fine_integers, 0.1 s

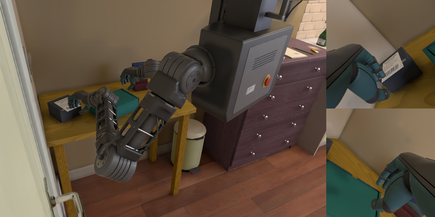R 549 59 152, 37 0 -93, 93 4 37, 30, tips 15 24 124, 21 69 125, 4 70 125, -13 69 122. L 566 323 104, 43 21 -88, -88 -12 -46, 25, tips 15 -27 125, 21 -66 125, 4 -67 125, -13 -67 122. Base. Camera -390 755 752, 58 -61 -53, -69 -72 7
54907,5864,15163,19787,20517,3804,3048,1511,2372,12449,2098,6879,12536,401,6960,12547,-1261,6944,12189,56563,32252,10361,-20409,17152,-2767,2491,1527,-2672,12455,2073,-6622,12532,401,-6705,12548,-1258,-6698,12188,0,0,0

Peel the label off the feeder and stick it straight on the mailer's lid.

54916,5857,15164,19784,20515,3806,3002,1510,2380,12417,2097,6891,12539,400,6913,12501,-1264,6937,12193,56935,32183,9907,-19868,16554,-3577,2528,1539,-2638,12462,2071,-6642,12537,402,-6683,12463,-1260,-6694,12191,7,-13,0
